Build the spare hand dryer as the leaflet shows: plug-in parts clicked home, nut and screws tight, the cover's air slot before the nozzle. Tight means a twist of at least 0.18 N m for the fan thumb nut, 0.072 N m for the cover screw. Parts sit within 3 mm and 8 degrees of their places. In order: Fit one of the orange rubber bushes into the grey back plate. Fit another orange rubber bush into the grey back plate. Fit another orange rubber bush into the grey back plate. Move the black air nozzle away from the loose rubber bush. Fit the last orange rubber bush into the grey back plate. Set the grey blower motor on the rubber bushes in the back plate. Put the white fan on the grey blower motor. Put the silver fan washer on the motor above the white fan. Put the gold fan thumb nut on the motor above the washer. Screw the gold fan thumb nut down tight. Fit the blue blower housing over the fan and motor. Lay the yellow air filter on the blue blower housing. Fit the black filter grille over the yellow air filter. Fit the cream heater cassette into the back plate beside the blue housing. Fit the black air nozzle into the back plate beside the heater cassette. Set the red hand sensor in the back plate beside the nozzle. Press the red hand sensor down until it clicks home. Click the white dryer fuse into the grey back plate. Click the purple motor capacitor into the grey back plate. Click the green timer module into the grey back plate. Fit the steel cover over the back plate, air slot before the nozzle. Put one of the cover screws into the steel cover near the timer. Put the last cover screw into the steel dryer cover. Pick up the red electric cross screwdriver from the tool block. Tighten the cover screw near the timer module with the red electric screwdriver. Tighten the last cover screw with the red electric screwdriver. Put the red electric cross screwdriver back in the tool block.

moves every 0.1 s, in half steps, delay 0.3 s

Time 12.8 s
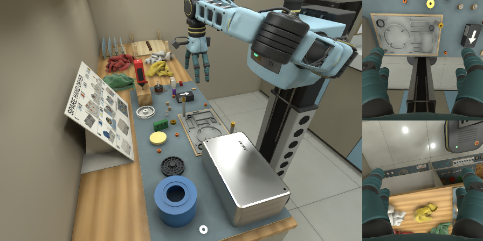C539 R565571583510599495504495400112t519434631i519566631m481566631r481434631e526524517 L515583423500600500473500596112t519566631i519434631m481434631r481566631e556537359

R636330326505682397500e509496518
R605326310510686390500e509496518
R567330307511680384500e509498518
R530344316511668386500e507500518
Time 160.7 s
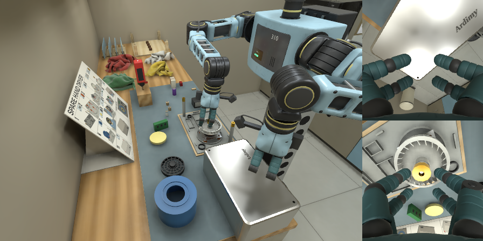C539 R523623398489599502491501400032t518476632i519524631m481523631r481477631e519561473 L550603324500600501553500585028t519522610i519478609m481478609r481522609e626560320

Rt500508497i500490497m500488496r500512496
Rt501516493i500478490m500477489r500522490
Rt501520491i500474486m500474486r500525486
R501498504500518500500t500517493i500477489m500485492r500515492
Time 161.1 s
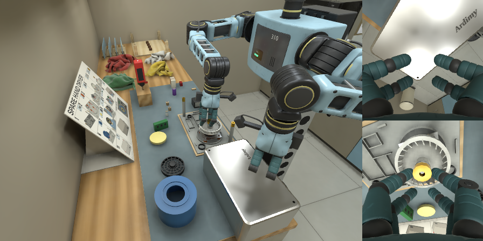C539 R523623398489599501500501400023t518480632i519519632m481517631r481483631e519561473 L550603324500600500553500585028t519522610i519478609m481478609r481522609e626560320

R502498509500546500500t500515494i500479490m500489494r500511494
R505498515498582500500t500514495i500479491
R509498518498616500500m500489495r500510495
R512498521498638502500i500480491
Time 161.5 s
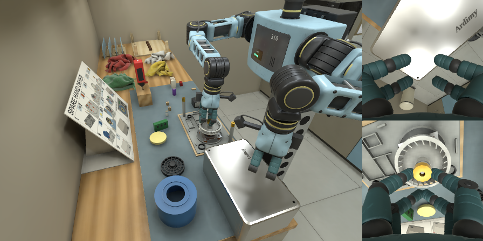C539 R523623398489599501498501400020t519482631i519518631m481505627r481494627e519561473 L550603324500600501553500585028t519522610i519478609m481478609r481522609e626560320

R517498519500650500500e503518493
R519498516500654502500e503518493
R522500510500656500500
R523500506500654500500t500513495i500481492m500491495r500509495
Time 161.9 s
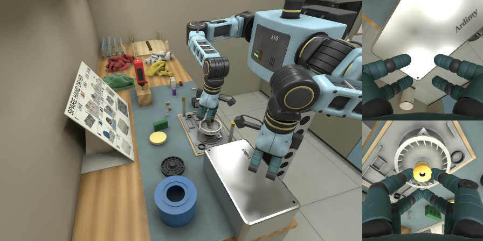C539 R524624400491599506446500416020t519482631i519518631m481505627r481494627e519562473 L550603324500600500553500585028t519522610i519478609m481478609r481522609e626560320

R524500502498654500500
R523498498498654502500
R522500492500656502500
R519500487500656502500
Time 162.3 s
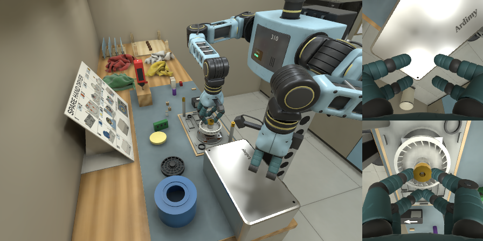C539 R527624402498599510401500486020t518482631i519518631m481505627r481494627e519565472 L550603324500600500553500585028t519522610i519478609m481478609r481522609e626561320

R515500485500656500500
R512498482498654500500
R506498481498654500500i501479491m500490495r500510495
R502498480498654502500
